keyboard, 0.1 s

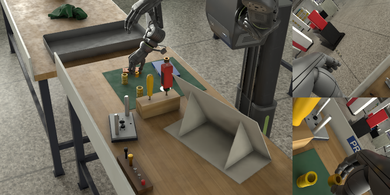R -54 969 1636, -13 98 12, -78 -3 -63, 19, tips 13 22 104, 21 54 106, 5 53 105, -8 34 52, -18 33 47. L -19 567 1256, 0 100 0, 95 0 31, 81, tips 13 10 103, 18 -89 104, 3 -90 105, -11 -90 102, -24 -88 86. Base. Camera 1093, 0 56 83, 100 1 0

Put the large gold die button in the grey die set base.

R> a5 r8 s21 e2 x15
